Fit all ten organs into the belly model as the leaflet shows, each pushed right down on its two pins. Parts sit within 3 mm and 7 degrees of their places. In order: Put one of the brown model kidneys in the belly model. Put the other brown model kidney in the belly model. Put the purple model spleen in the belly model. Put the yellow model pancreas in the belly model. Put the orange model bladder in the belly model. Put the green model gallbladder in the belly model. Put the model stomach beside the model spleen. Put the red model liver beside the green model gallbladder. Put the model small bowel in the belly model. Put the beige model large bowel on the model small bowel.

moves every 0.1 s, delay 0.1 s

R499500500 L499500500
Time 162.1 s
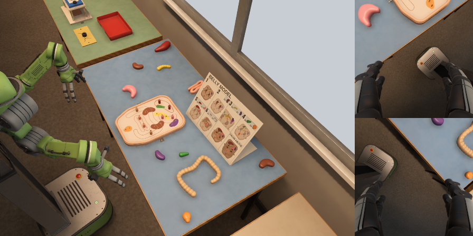C553 R430773379510599508597493475126t518426647i518574647m482574647r482426647e358738403 L369773507513599494487496401126t518574647i518426647m482426647r482574647e300744478

R499500500t500506500i500494500m500494500r500506500 L502497507500498500500
Rt500512500i500489500m500489500r500511500 L505491517500496500500
Rt500511500i500489500m500489500r500511500 L509485530501493500500
Rt500509499i500489499m500489499r500511499 L511481542501490500500
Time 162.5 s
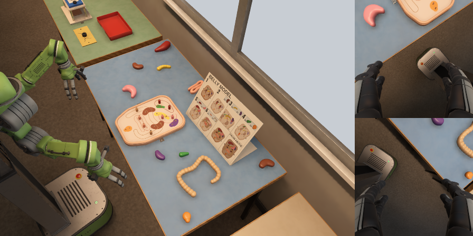C553 R430773379510599508597493475115t518435647i518565647m482565647r482435647e358738403 L371771512513599495491496400126t518574647i518426647m482426647r482574647e302743479

Rt500506500i500489500m500489500r500511500 L510479550501489500500
Rt500505500i500489500m500489500r500511500 L508478553502489500500
Rt500506500i500488500m500488500r500512500 L504477554502488499500
Rt500507500i500489500m500489500r500511500 L500477554502488499500
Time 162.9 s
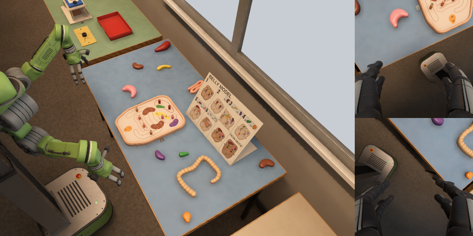C553 R430773379510599508597493475094t518443647i518552647m482552647r482448647e358738403 L375762533513599498507497400126t518574647i518426647m482426647r482574647e313736488

Rt500508500i500489500m500489500r500511500 L497477554502489500500
Rt500508500i500489500m500489500r500511500 L494478554502489500500
Rt500508500i500495500m500495500r500505500 L491479552502489500500
Rt500509500i500495500m500495500r500505500 L488480550502490500500
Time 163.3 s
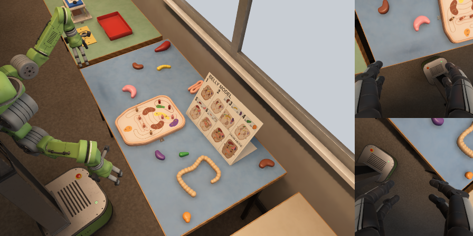C553 R430773379510599508597493475071t518453647i518539647m482539647r482461647e358738403 L374753556513599501524498403126t518574647i518426647m482426647r482574647e321727502

Rt500509500 L488482543502492500500
Rt500499500i500496500m500496500r500504500 L490486533502493499500
Rt500507499i500485497m500485497r500515497 L493491519
Rt500503500i500499500m500499500r500501500 L496496506502498500500
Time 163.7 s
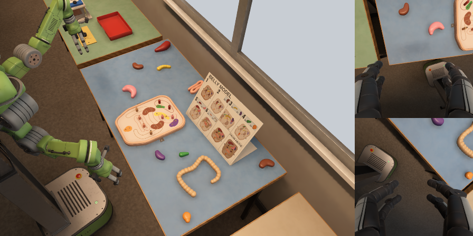C553 R430773379510599508597493475061t518459647i518536647m482536647r482464647e358738403 L370746573513599504535499406126t518574647i518426647m482426647r482574647e324720513

Rt500508499i500493499m500493499r500507499
Rt500501500i500507501m500507501r500493501
hold
L500500500
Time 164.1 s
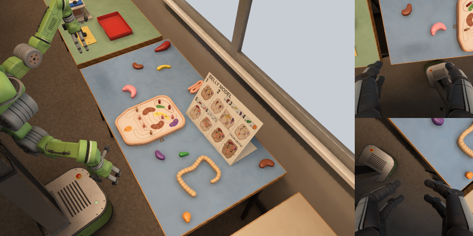C553 R430773379510599508597493475050t518466646i518531646m482531646r482469646e358738403 L370746574513599505536500407126t518574647i518426647m482426647r482574647e324720514

hold
R500500498499499500500
R500502496498498500500
R501504493496496500500
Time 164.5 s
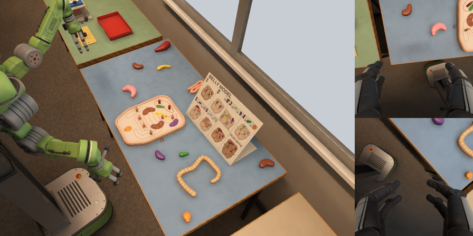C553 R430773378509599507597492476055t518465646i518535646m482535646r482465646e358738403 L370746574513599505536500407126t518574647i518426647m482426647r482574647e324720514

R503506489493494501500
R506507486490492501500 L499499499
R508509484488490501500
R510509481485488501500
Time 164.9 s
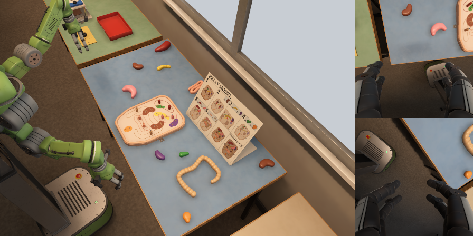C553 R432776373508600497599492487055t518465646i518535646m482535646r482465646e360740402 L370746574513599505536500407126t518574647i518426647m482426647r482574647e324720514

R513508478483486501500e504505498
R517507477481483501500e505504498
R522505477479481501500e507505498
R529502477476479501500
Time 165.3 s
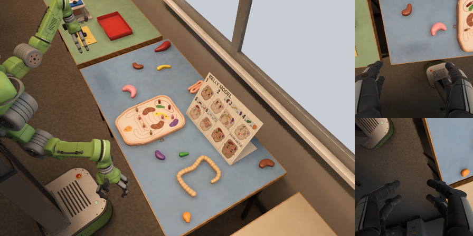C553 R438780364508596473599494511055t518465646i518535646m482535646r482465646e362742401 L370746574513599505536500407126t518574647i518426647m482426647r482574647e324720514

R536497479474476501500
R542492483473474500500
R548486488471472500500
R554478494469471499500e512505501
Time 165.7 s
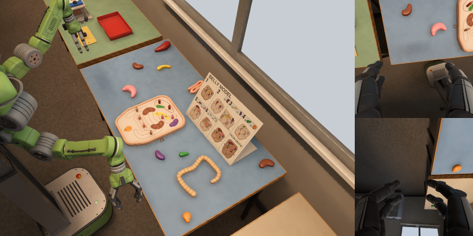C553 R455778354521580444589508545055t518465646i518535646m482535646r482465646e367745400 L370746574513599505536500407126t518574647i518426647m482426647r482574647e324720514

R559469501467471497500e513502502
R561459508465471496500
R562449516464471495500
R560439522463472493500e514502503
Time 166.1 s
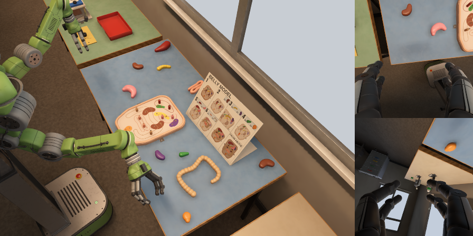C553 R482762355550547427565536567055t518465646i518535646m482535646r482465646e374747401 L370746574513599505536500407126t518574647i518426647m482426647r482574647e324720514

R555431527461474491500e513499503
R548425533460475490500e512497502
R541422539460476490500e512496502
R534424545459477491500e512495501
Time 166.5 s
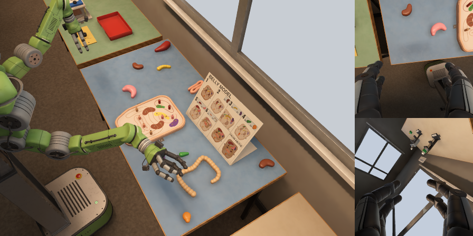C553 R506732368578501437546567558055t518465646i518535646m482535646r482465646e380746402 L370746574513599505536500407126t518574647i518426647m482426647r482574647e324720514

R527431551458478492500e512496500
R522441557459479494500e512495500
R518453561459480496500e513494500
R514467563458480499500e511492499 Le501501501
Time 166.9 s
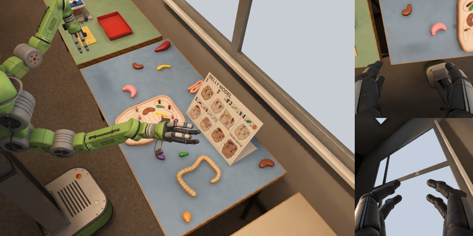C553 R518703391590466474540589523055t518465646i518535646m482535646r482465646e386744403 L370746574513599505536500407126t518574647i518426647m482426647r482574647e324720514

R510483561458481502500
R507496557459483504500e512494499
R505508551460484506500
R504519542461486509500
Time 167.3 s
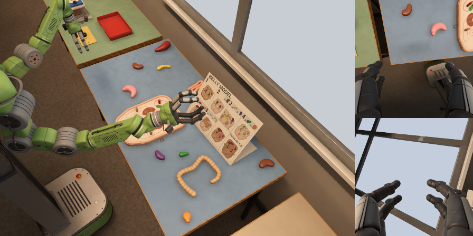C553 R524698418593468519536590477055t518465646i518535646m482535646r482464646e390740403 L370746574513599505536500407126t518574647i518426647m482426647r482574647e324720514

R502526533462488510500e512492499
R500532523464489511500
R499536512466491512500
R497536502467493513500
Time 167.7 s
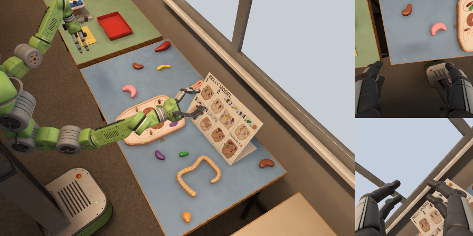C553 R525712432590500543530572437055t518465646i518535646m482535646r482464646e395737402 L370746574513599505536500407126t518574647i518426647m482426647r482574647e324720514

R495536494469495514500e508490500
R493534488471497514500e508493500
R492531483473498513500e508494500
R491527479476499513500e508493500
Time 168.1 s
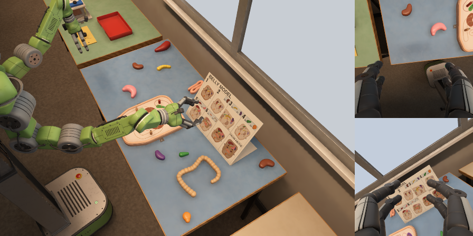C553 R523728429584536541524543413055t518465646i518535646m482535646r482464646e398733402 L370746574513599505536500407126t518574647i518426647m482426647r482574647e324720514

R490523477478500512500
R490519476480500511500
R490515477483501510500
R490511478485501509500
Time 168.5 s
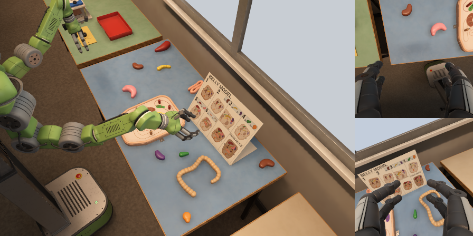C553 R519739419576560526519518403055t518465646i518535646m482535646r482464646e400730402 L370746574513599505536500407126t518574647i518426647m482426647r482574647e324720514

R491509481488501508500e505496501
R492506484490502506500e504498501
R494504487493501505500e503498501
R495502491495501503500e503497500
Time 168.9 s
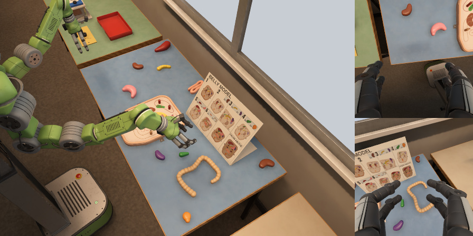C553 R515743411569571513516503401055t518465646i518535646m482535646r482464646e401729402 L370746574513599505536500407126t518574647i518426647m482426647r482574647e324720514

R497500495497501502500e502499501
hold
R499499500
hold
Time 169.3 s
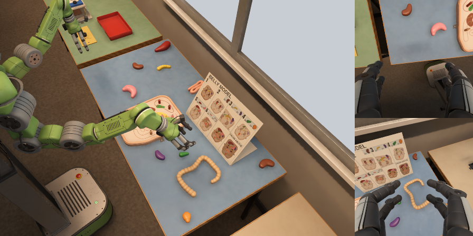C553 R515744409567573510515500401055t518465646i518535646m482535646r482464646e401728402 L370746574513599505536500407126t518574647i518426647m482426647r482574647e324720514

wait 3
R498498499
R497498499
hold
hold
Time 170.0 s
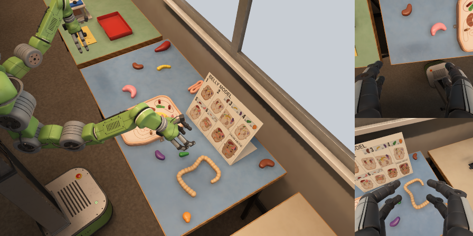C553 R514743409567573510515500401055t518465646i518535646m482535646r482464646e401728402 L370746574513599505536500407126t518574647i518426647m482426647r482574647e324720514

R499499500
hold
B503497499
B508489496
B515480492
B521471489
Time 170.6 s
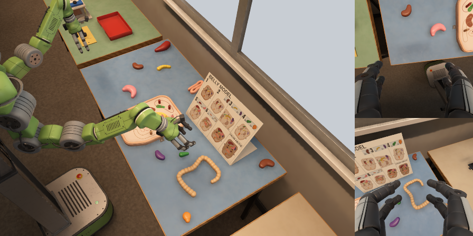C553 R515742408568573510515500401055t518465646i518535646m482535646r482464646e403728401 L372746574513599505535500406126t518574647i518426647m482426647r482574647e327720514

B527464486
B532457483
B536452481
B539448480
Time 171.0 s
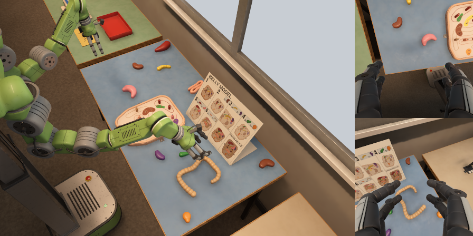C553 R533743395568573507511500401055t518465646i518535646m482535646r482464646e420728393 L397746566513599504531500405126t518574647i518426647m482426647r482574647e348720509

B540446479
B539446479
B538448480
B536451481
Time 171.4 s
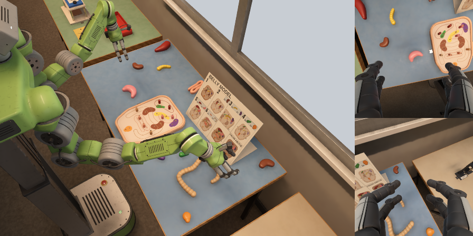C553 R559744375568573503504500400055t518465646i518535646m482535646r482464646e445728379 L433746554513599504525500403126t518574647i518426647m482426647r482574647e380720499

B533455482
B529461485
B524469488
B517477491
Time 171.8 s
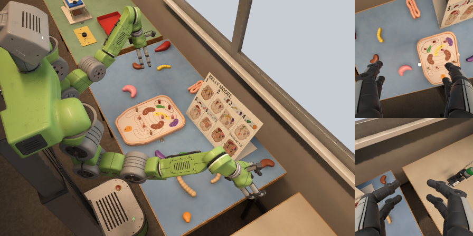C553 R579744355568574500499500400055t518465646i518535646m482535646r482464646e465728366 L463746541513599503520501402126t518574647i518426647m482426647r482574647e407720489

B510486494
hold
hold
hold
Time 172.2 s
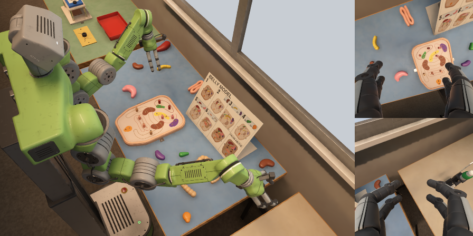C553 R586744348568574498497500400055t518465646i518535646m482535646r482464646e472728361 L473746536513599503519501402126t518574647i518426647m482426647r482574647e416720485

hold
hold
hold
hold
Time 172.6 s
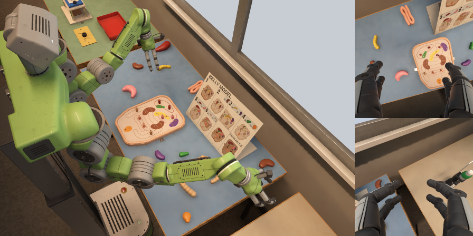C553 R585743349568573498497500400055t518465646i518535646m482535646r482464646e473728361 L472746537514599503519500402126t518574647i518426647m482426647r482574647e417720486

hold
hold
hold
L498500500
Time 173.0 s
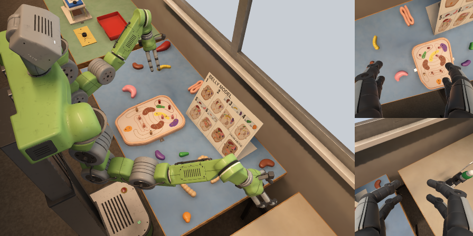C553 R585744349568573498497500400055t518465646i518535646m482535646r482464646e473728361 L473746536513599503518500402126t518574647i518426647m482426647r482574647e417720485

R499503500e501503500 L499503500e501504501
R500509500e501509500 L500508500e501509501
R500515500e501515500 L500514500e501515501
R499518500e501519500 L499519499e501520501
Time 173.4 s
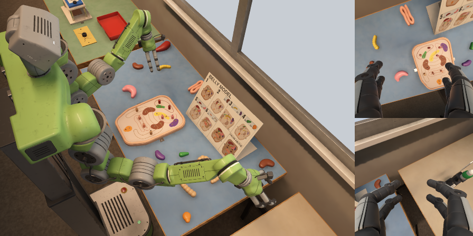C553 R585745349568573498497500400055t518465646i518535646m482535646r482464646e473730361 L472748536513599503519500402126t518574647i518426647m482426647r482574647e417722486

R498523500e500522500 L498524499e501524500
R498526500e500524500 L498527500e501527500
R499525500e500524500 L499525500e501526501
R499523500e501524500 L499523500e501524501
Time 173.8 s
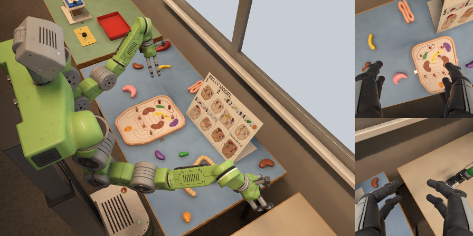C553 R585756349568573498497500400055t518465646i518535646m482535646r482464646e472739361 L472758536513599503519500402126t518574647i518426647m482426647r482574647e417732485

R499521500e501523500 L499521500e501522501
R499521499e501522500 L499521500e501522501
R499520499e501521500 L499521500e501522501
R499521500e501522500 L498521499e501522500
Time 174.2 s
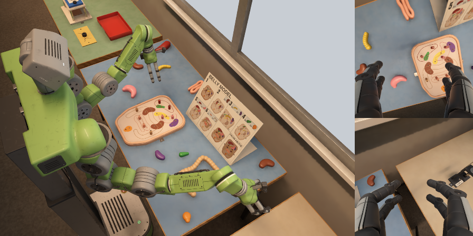C553 R585766349568573498497500400055t518465646i518535646m482535646r482464646e472749361 L473768536513599503519500402126t518574647i518426647m482426647r482574647e417742486

R499520500e501522500 L498521499e501522500
R498521500e501522500 L499522500e501522501
R498520500e501521500 L499521500e501521501
R499521500e501521500 L499520500e501521501
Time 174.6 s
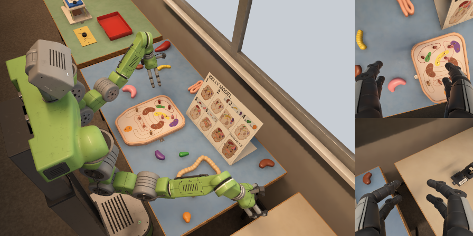C553 R585775349568573498497500400055t518465646i518535646m482535646r482464646e472759361 L472778536513599503519500402126t518574647i518426647m482426647r482574647e417751485

R499520500e501521500 L499520500e501521501
R499520500e501521500 L499521500e501522501
R499520500e501521500 L499520500e501521501
R499518500e502520500 L499517499e501518501
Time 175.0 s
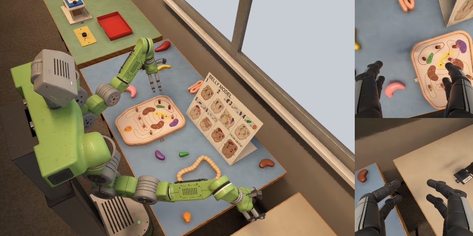C553 R585784349568573498497500400055t518465646i518535646m482535646r482464646e472768361 L473787536513599503519500402126t518574647i518426647m482426647r482574647e417761485

R499512500e503517499 L499512499e500514501
R499506500e502510499 L498507500e500509500
hold
hold
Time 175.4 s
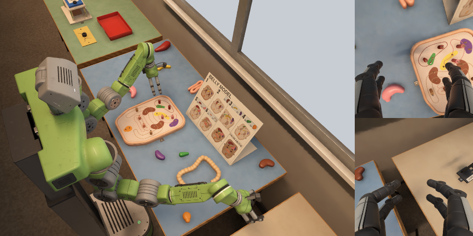C553 R585790349568573498497500400055t518465646i518535646m482535646r482464646e473775361 L473792536514599503518500402126t518574647i518426647m482426647r482574647e417766485

hold
hold
hold
R506502509500498500500
R513505519500496500500
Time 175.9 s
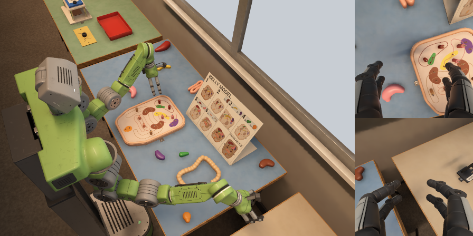C553 R585790349568573498497500400055t518465646i518535646m482535646r482464646e473775361 L472792536513599503519500402126t518574647i518426647m482426647r482574647e417767486

R520507531500494500500
R525509539500492500500
R526510545500491499500
R525510547500491499500
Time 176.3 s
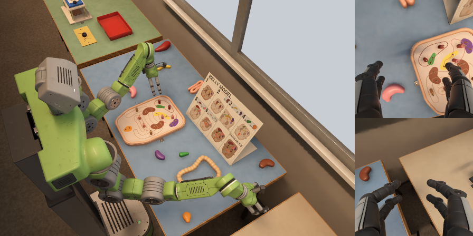C553 R594793361567574504506500400055t518465646i518535646m482535646r482464646e479773364 L472792536513599503519500402126t518574647i518426647m482426647r482574647e417767486

R523510549500491499500
R522509550501491499500
R520510550501491499500
R518509551500492499500
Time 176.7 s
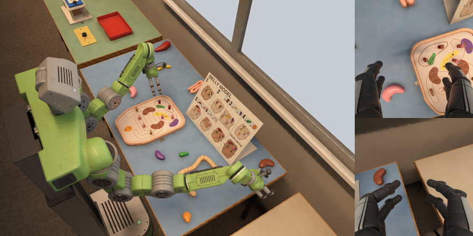C553 R605798382567574512519500402055t518465646i518535646m482535646r482464646e488771370 L472792536513599503519500402126t518574647i518426647m482426647r482574647e417767485

R515509552500492499500
R514509553501491499500
R512509552501492500500
R510508548500493500500
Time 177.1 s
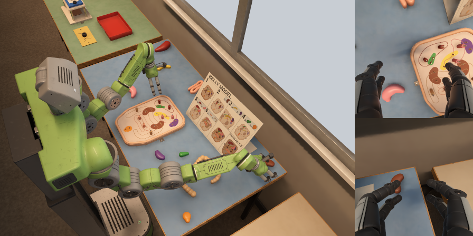C553 R613803404565574521531500405055t518465646i518535646m482535646r482464646e496767378 L472793537513599503519500402126t518574647i518426647m482426647r482574647e417767485

R506506538500494499500
R503503527501495499500
R500501514 L499499499
hold
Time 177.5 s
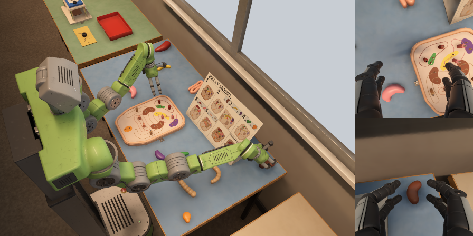C553 R616806421562574526539500408055t518465646i518535646m482535646r482464646e502762385 L472793537513599503519500402126t518574647i518426647m482426647r482574647e416767485

R499499500
hold
hold
hold
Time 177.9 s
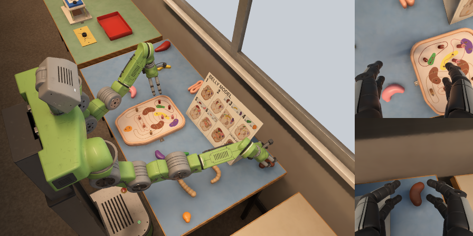C553 R617806423562573527539500408055t518465646i518535646m482535646r482464646e502762386 L472793536513599503519500402126t518574647i518426647m482426647r482574647e417766485

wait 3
R499499499
hold
hold
R498499499
R499500499
R503507500
R507515502
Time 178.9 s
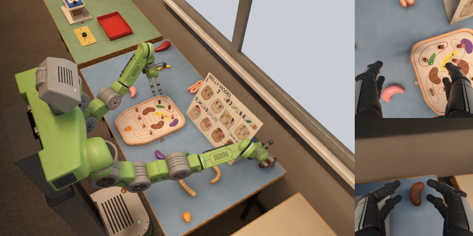C553 R617806422562573527539500408055t518465646i518535646m482535646r482464646e502762386 L472793536513599503519500402126t518574647i518426647m482426647r482574647e417766485

R508525503
R507530502
R503528501
R500522500500499499500
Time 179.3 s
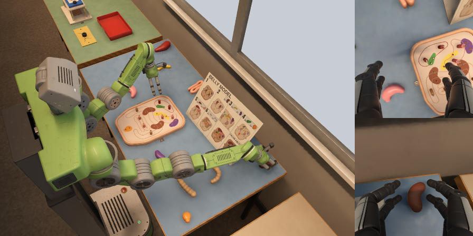C553 R620816423562574527539500408055t518465646i518535646m482535646r482464646e507761387 L473793537513599503519500402126t518574647i518426647m482426647r482574647e417767485

R498512500
R498503499
hold
hold
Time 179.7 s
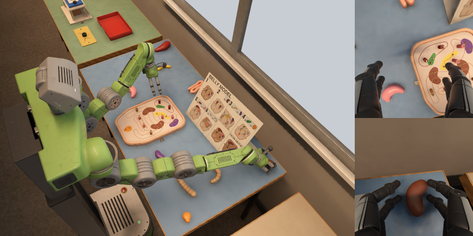C553 R621822424562573528540500408055t518465646i518535646m482535646r482464646e508762387 L472793536513599503519500402126t518574647i518426647m482426647r482574647e417766485

hold
Rt500504500i500496500m500489500r500511500
hold
Ri500496500m500489500r500511500
Rm500493500r500508500
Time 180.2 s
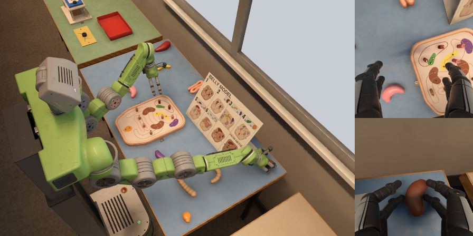C553 R621823424562573528540500408049t518468646i518533647m482527647r482473647e508762387 L473793536513599503519500402126t518574647i518426647m482426647r482574647e417766485

Rm500494500r500507500
Rm500490499r500511499
Rm500488498r500513498
Rm500486497r500514497
Rm500485496r500516495
Rm500483495r500517495
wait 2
R498488499
R495476497500501500500
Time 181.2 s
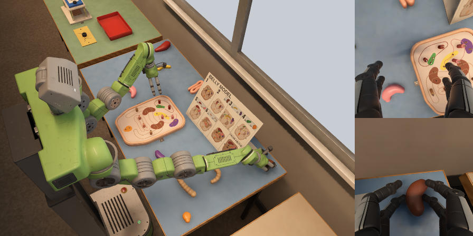C553 R621822424562573528540500408047t518468646i518531647m482525648r482476648e508762387 L472793537513599503519500402126t518574647i518426647m482426647r482574647e417767485

R485469490500505500500
R472472481500508500500
R464474475500511500500e463525491
R460475471500512500500
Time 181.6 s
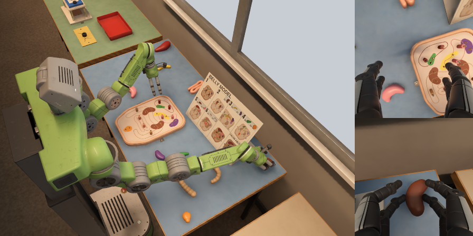C553 R615812419564573524535500406047t518468646i518531647m482525648r482476648e499766385 L473793537513599503519500402126t518574647i518426647m482426647r482574647e417766485

R457478470499512500500
R457481470499513500500
R457483471500513501500
R456483470500513501500
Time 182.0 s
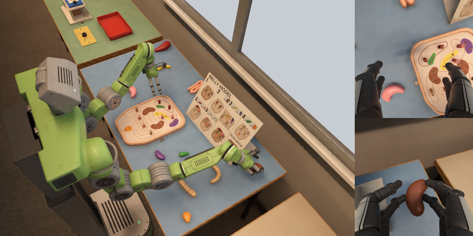C553 R597803407568573512517500402047t518468646i518531647m482525648r482476648e482775380 L472793536513599503519500402126t518574647i518426647m482426647r482574647e417766485

R457484471500512500500
R459485473500511500500
R466488477499510501500e477507494
R475492483499507501500e487510497 Le501500501
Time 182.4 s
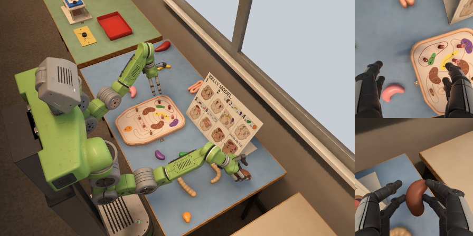C553 R579796395569572500500500400047t518468646i518531647m482525648r482476648e466779376 L472793536513599503519500402126t518574647i518426647m482426647r482574647e417766486

R486496491500504501500
hold
hold
hold
